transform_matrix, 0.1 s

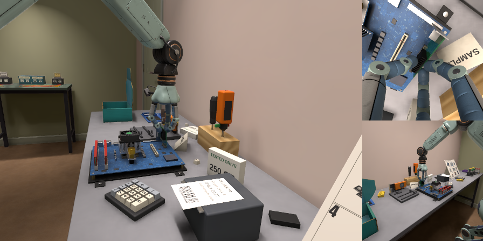R 487 178 88, -2 0 -100, 100 5 -2, 9, tips 0 -17 147, 5 8 146, -9 7 144. Base. Camera 293 -525 303, 33 91 -25, 94 -33 4
matrix: -0.051 0.999 -0.016 0.487 0.999 0.051 -0.003 0.178 -0.002 -0.017 -1.000 0.088; gripper: 0.009; thumb: 0.000 -0.017 0.147; index: 0.005 0.008 0.146; middle: -0.009 0.007 0.144
base: 0.000 0.000 0.000

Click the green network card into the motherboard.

matrix: -0.055 0.998 -0.011 0.495 0.998 0.055 -0.003 0.197 -0.003 -0.012 -1.000 0.105; gripper: 0.029; thumb: 0.000 -0.026 0.146; index: 0.019 0.013 0.146; middle: -0.018 0.011 0.145
